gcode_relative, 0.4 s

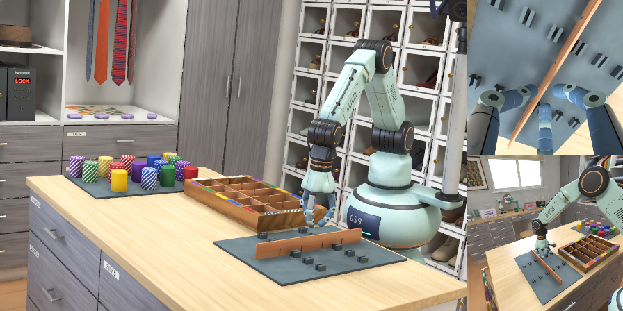R 491 173 93, -1 0 -100, 6 100 0, 23, tips 0 -19 146, 17 10 147, -16 10 147. Base. Camera 1700 1334 601, -60 -77 -20, -80 59 10

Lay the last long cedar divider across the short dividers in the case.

G91 G1 X0.3 Y5.8 Z-18.2 A-0.3 B-0.4 C0.8 S22.5
